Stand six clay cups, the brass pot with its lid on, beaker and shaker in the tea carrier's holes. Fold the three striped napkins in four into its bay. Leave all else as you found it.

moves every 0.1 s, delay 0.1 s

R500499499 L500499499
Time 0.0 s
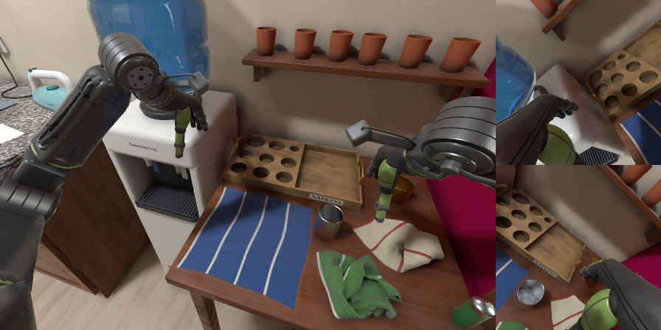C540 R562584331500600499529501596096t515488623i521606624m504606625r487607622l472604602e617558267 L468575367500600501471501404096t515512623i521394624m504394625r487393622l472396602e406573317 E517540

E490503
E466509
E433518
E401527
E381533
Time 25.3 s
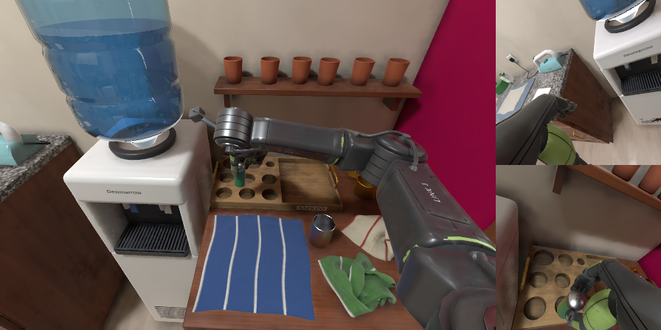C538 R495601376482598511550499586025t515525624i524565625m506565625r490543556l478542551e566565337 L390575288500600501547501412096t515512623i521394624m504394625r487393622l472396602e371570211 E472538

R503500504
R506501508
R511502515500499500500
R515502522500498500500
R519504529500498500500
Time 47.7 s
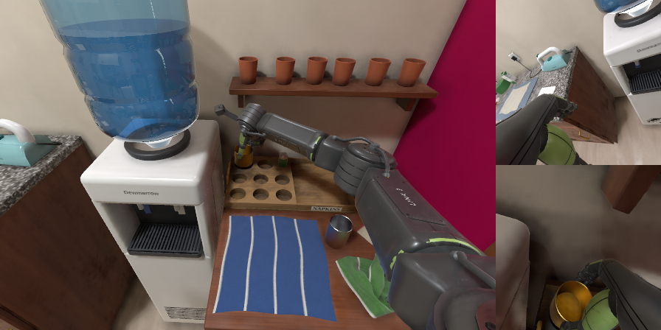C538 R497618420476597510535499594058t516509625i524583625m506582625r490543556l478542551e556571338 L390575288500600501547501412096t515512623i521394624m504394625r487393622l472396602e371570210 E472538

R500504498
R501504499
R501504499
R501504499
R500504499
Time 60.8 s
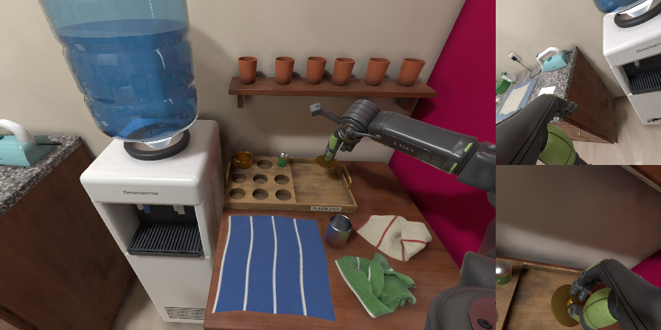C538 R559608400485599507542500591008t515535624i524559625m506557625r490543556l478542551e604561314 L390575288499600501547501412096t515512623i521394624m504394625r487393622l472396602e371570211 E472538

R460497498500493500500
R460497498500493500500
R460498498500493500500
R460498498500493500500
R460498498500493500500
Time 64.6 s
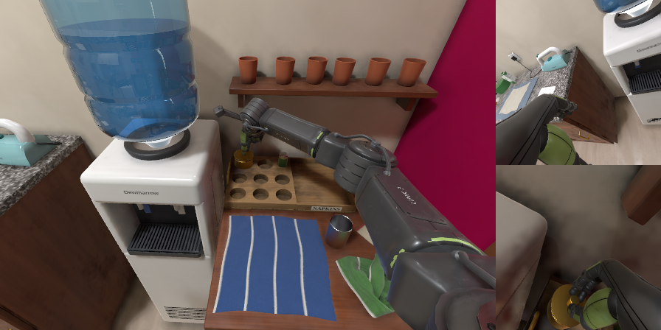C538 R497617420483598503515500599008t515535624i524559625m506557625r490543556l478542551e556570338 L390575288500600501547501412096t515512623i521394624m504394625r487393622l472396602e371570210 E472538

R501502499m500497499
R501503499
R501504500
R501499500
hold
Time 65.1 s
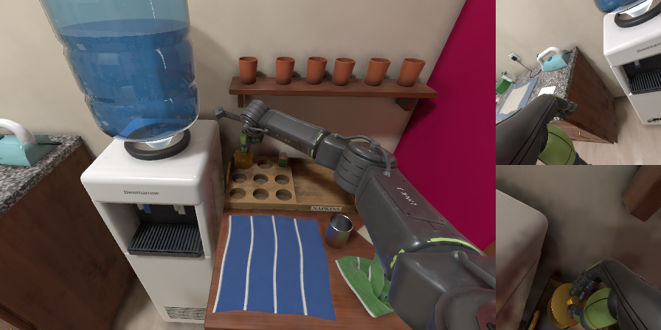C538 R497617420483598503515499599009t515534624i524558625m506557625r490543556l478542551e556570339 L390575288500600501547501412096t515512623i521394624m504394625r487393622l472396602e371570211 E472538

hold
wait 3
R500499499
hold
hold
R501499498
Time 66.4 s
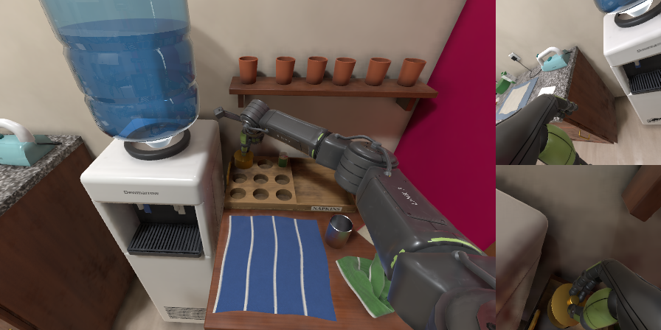C538 R497617420483598503515499599009t515534624i524558625m506557625r490543556l478542551e556570338 L390575288500600501547501412096t515512623i521394624m504394625r487393622l472396602e371570210 E472538

R501502499t503514495
R501502499
R501503499
hold
R501499499500500500500
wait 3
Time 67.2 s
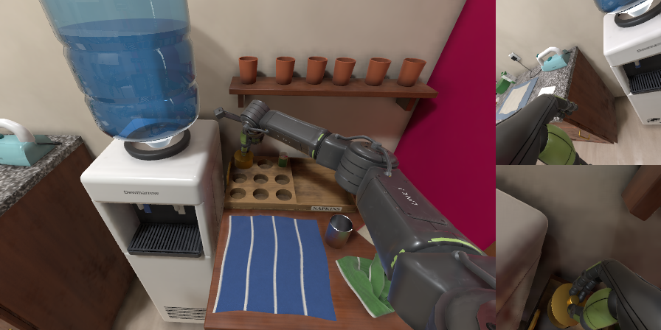C538 R497617420483598503515499599008t515534624i524558625m506557625r490543556l478542551e556570338 L390575288500600501547501412096t515512623i521394624m504394625r487393622l472396602e371570211 E472538

hold
hold
R501499499499500500500
hold
R501499498
R502499497
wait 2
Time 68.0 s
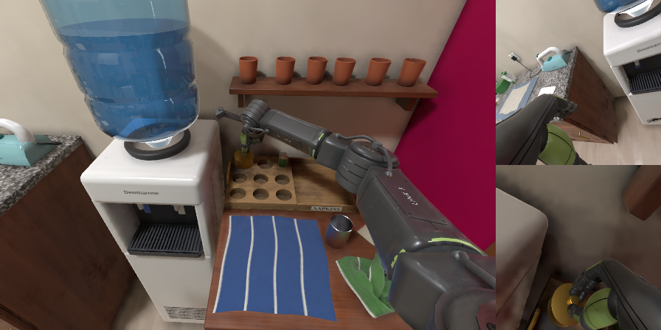C538 R497617419483599503515500599008t515535624i524559625m506557625r490543556l478542551e557570338 L390575288500600501547501412096t515512623i521394624m504394625r487393622l472396602e371570210 E472538

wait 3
R501500498
R501501498
Ri497490497
R501502499
R501503499
hold
R501504498
R501505498
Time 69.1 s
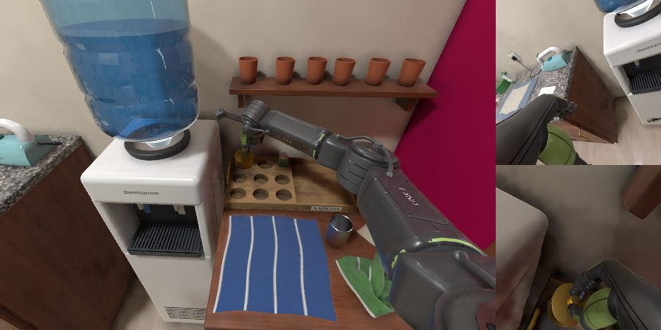C538 R497617419483598503515499599009t515535624i523559626m506557625r490543556l478542551e557570338 L390575288500600501547501412096t515512623i521394624m504394625r487393622l472396602e371570211 E472538

R501499499500500500500
hold
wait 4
Rt502511497i499492497m500497499
R501500498499500500500t501504499i500497499m500499500
Rt500499500i500501500m500501500
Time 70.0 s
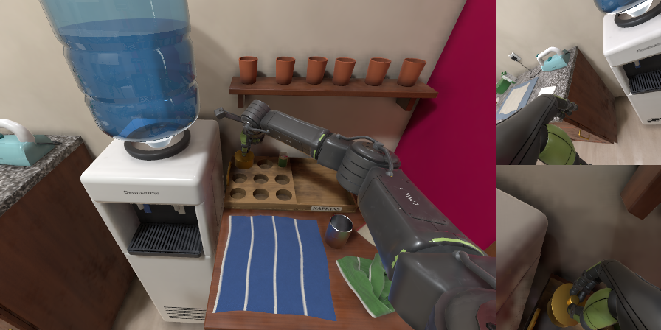C538 R497617419483598503515499599009t515534624i524559626m506558625r490543556l478542551e557570338 L390575288500600501547501412096t515512623i521394624m504394625r487393622l472396602e371570210 E472538

Rt500497500i499503500m500503500
Rt500495500i499504500m500505500
Rt500491500i499509499m500511500r500499502l500499501
Rt500494500i500508499m500509500r500498506l501498505
Ri501504500m500505500r500499504l500498504
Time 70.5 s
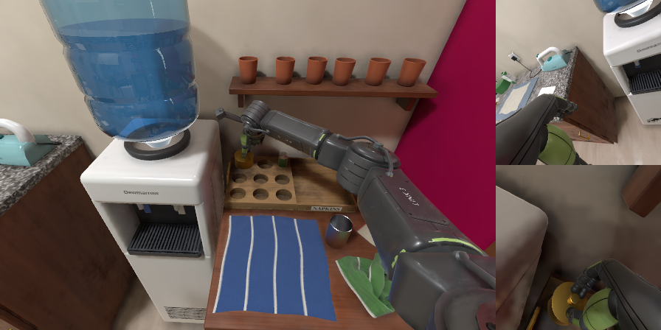C538 R497618419483598502515500599027t515526624i523569625m506568625r490542558l478541552e557570338 L390575288500600501547501412096t515512623i521394624m504394625r487393622l472396602e371570210 E472538

Ri501500500r500499503l501499506
Rr500498504
Ri500499500l501499504
Rl500500502
Rr500500502l500500501
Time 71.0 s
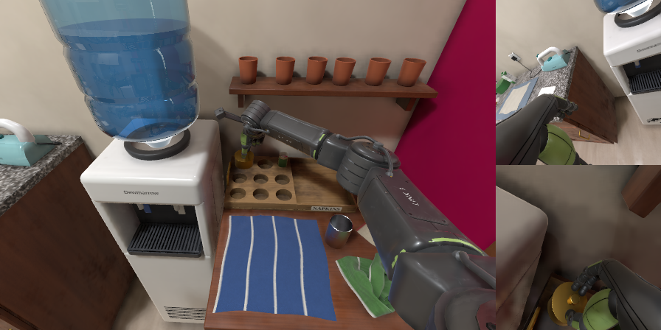C538 R497618419483598502515500599028t515525624i524569625m506569625r490539565l479539559e557570338 L390575288500600501547501412096t515512623i521394624m504394625r487393622l472396602e371570210 E472538

Rr500501502
R501498500t500504499i500498499m500498499r500501501
Rt500503500i500497500m500497500
R500498500t500503500i500499500m500499500
R500498500i500499501m500498501
R500497500t500502500i500499500m500499500
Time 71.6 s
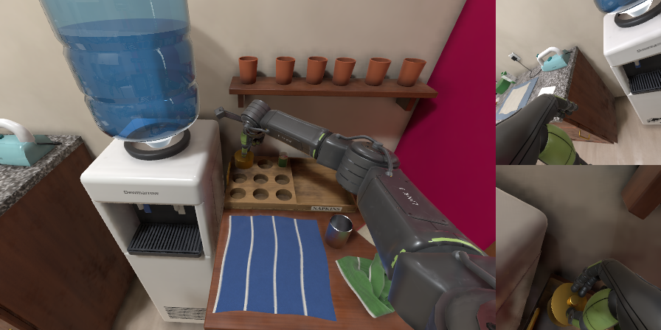C538 R497617419483598502515500599023t515529624i524567625m506567625r490540566l479539559e557570338 L390575288500600501547501412096t515512623i521394624m504394625r487393622l472396602e371570210 E472538

Rt500500501i500498500m500498500
Rt500504499i500497499m500498499
Rt500499500i500499500m500499500
Rt500499500
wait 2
Rt500505500i500495500m500495500
hold
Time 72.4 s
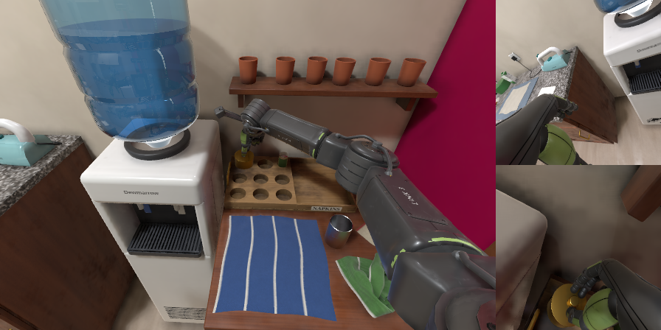C538 R497617419483598502515500599019t515530624i524564625m506564625r490540566l479539559e557570338 L390575288500600501547501412096t515512623i521394624m504394625r487393622l472396602e371570210 E472538

Rt500505500i500495500m500495500
Rt500499500i500495500m500495500
Rt500499500i500495500m500495500
Rt500503499i500498499m500500499
Rt501510498i499498499m500499499r500500499l500500499
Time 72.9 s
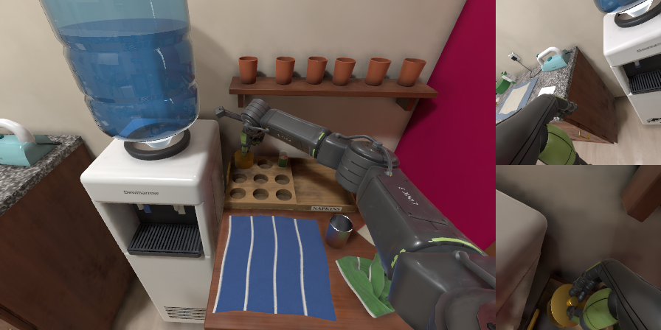C538 R497617420483598503515500599011t515531625i524558626m506557625r490540566l479539559e557570338 L390575288500600501547501412096t515512623i521394624m504394625r487393622l472396602e371570210 E472538

Rt501515496i499496498m500497498r500500497l500500497
Rt502516495i498493497m500495497l501500497
Rt502514495m500494497r500500497
Ri498491497m500493497r500500497l501501498
Rm500494498l501500498
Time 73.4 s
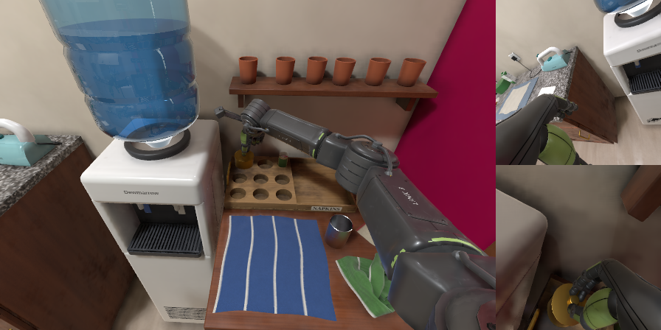C538 R497617419483598502515500599009t515535624i524559625m506558624r490540561l479540555e557570338 L390575288500600501547501412096t515512623i521394624m504394625r487393622l472396602e371570210 E472538

Rr500500497l500500498
Rl500500498
Rr500501497l500500498
R500498500
Rl500501498
R501497499
Rr499501499
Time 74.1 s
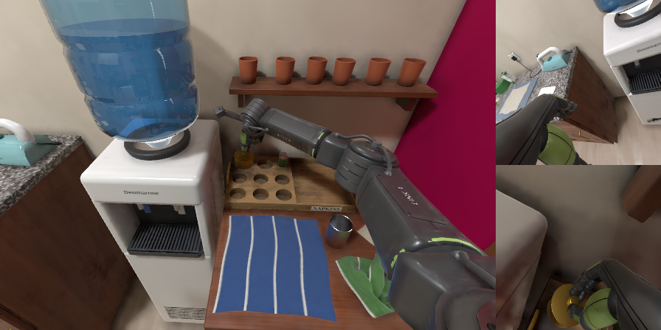C538 R497617420483598502515500599008t515535624i524559625m507557625r491541557l479540552e556570338 L390575288500600501547501412096t515512623i521394624m504394625r487393622l472396602e371570210 E472538

hold
R500498499
Rr500502499l500501499
hold
hold
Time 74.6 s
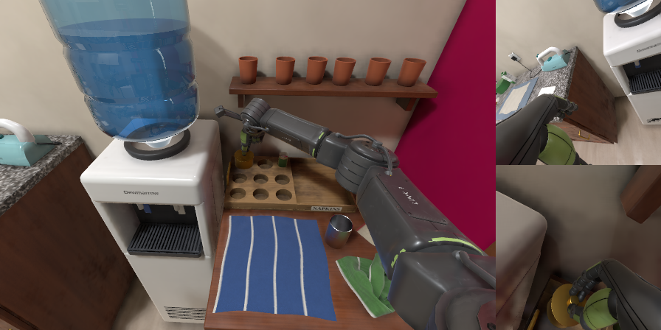C538 R497616420483598502515500599008t515535624i524559625m507558625r490543556l478542550e556570338 L390575288500600501547501412096t515512623i521394624m504394625r487393622l472396602e371570210 E472538

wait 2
R501498498
hold
R501499498
R501499498
hold
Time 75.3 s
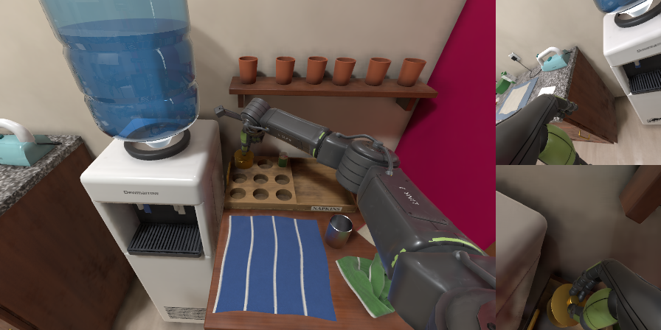C538 R497616419483598503515500599008t515535624i524559626m507558625r490543556l478542550e557570338 L390575288500600501547501412096t515512623i521394624m504394625r487393622l472396602e371570210 E472538

hold
hold
R500499499499500499500
R500499500498500499500
R500499500498500499500
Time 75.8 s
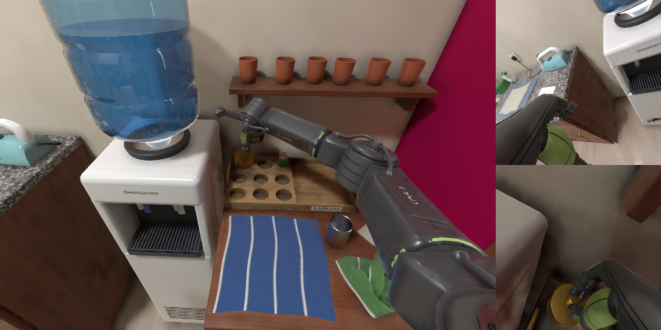C538 R497617419484599501515501599008t515535624i524559626m507558625r490543556l478542550e556569338 L390575288500600501547501412096t515512623i521394624m504394625r487393622l472396602e371570210 E472538

R500499499498500499500
R500499499498500499500
R501499500498500499500
R500499500498500499500
hold
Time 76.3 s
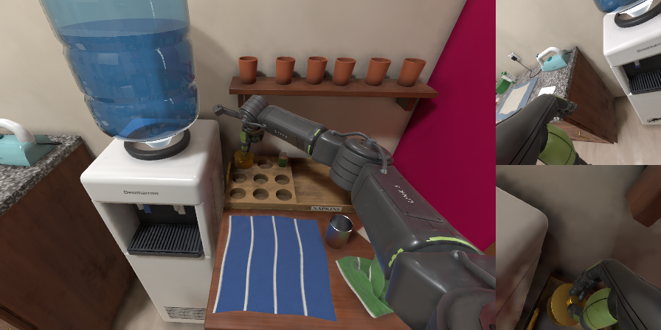C538 R497617420486599497515505599008t515535624i524559626m507558625r490543556l478542550e553569339 L390575288500600501547501412096t515512623i521394624m504394625r487393622l472396602e371570210 E472538

R500499499499500499500
hold
R501499499
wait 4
R501500499
hold
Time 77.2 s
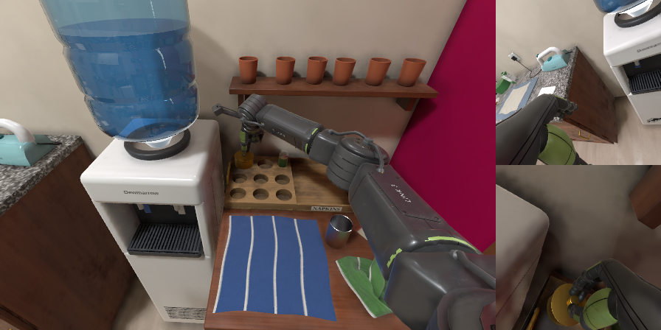C538 R497617420487599496515506599008t515535624i524559626m507558625r490543556l478542550e552568339 L390575288500600501547501412096t515512623i521394624m504394625r487393622l472396602e371570210 E472538

R501501499
hold
R500501499
R501501499
R501501498
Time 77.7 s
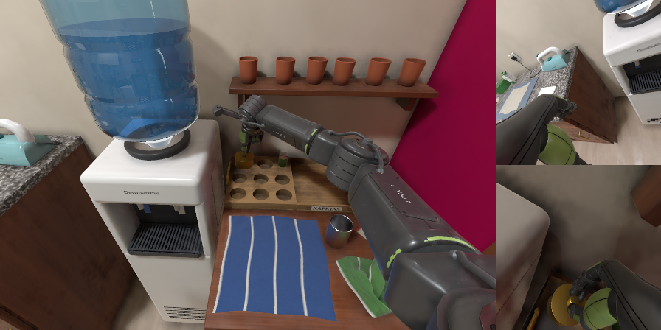C538 R497618420486599496515506599008t515535624i524559626m507558625r490543556l478542550e552569339 L390575288500600501547501412096t515512623i521394624m504394625r487393622l472396602e371570210 E472538

R501502498
hold
R501503499
hold
R501499499500500500500
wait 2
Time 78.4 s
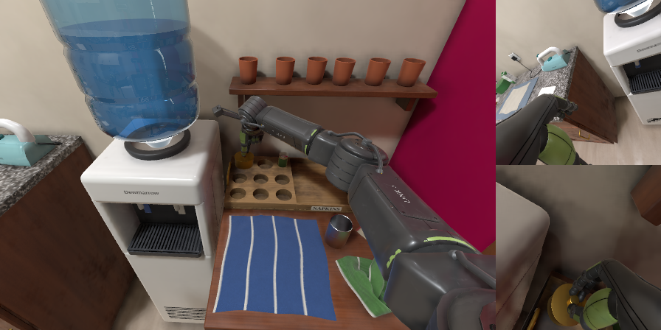C538 R497618420486599497515505599008t515535624i524559626m507557625r490543556l478542550e552569339 L390575288500600501547501412096t515512623i521394624m504394625r487393622l472396602e371570211 E472538

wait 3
Rt501512497
R501500498t501506499i499496499m500497499
Rt500499500i500501500m500501500
Rt500498500i500502500m500502500
R501500499499500500500t500496500i500504500m500504500
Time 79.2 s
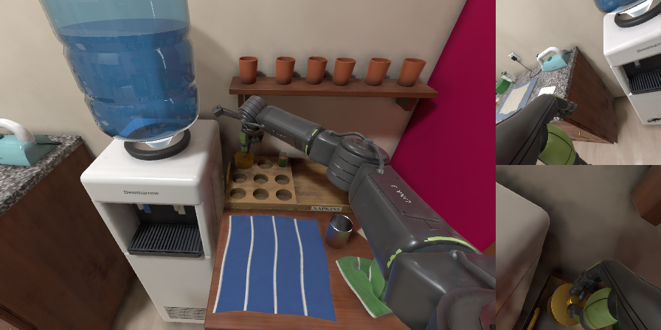C538 R497618420486599497515505599011t515534624i524560626m507559625r490543556l478542550e552569339 L390575288500600501547501412096t515512623i521394624m504394625r487393622l472396602e371570210 E472538

Rt500490500i500510500m500511500r500498502l500499502
R500498499t500492500i500511499m500511500r500499504l500499503
Ri500506499m500507500r500497504l501498506
Rt500498500r500499506l500499504
Ri500499500r500500504
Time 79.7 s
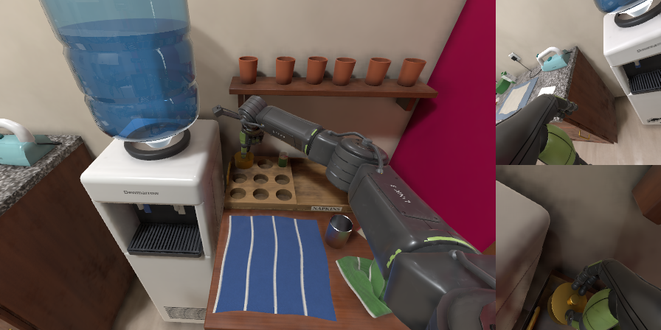C538 R497618420486599496515506599031t515525624i524571625m507570625r490541560l478540555e552569339 L390575288500600501547501412096t515512623i521394624m504394625r487393622l472396602e371570210 E472538

Rr500500504l500500502
hold
Rr500500502l501500502
hold
Rr500500501l500500501
Rt500499500l500500501
R501497499501500500500
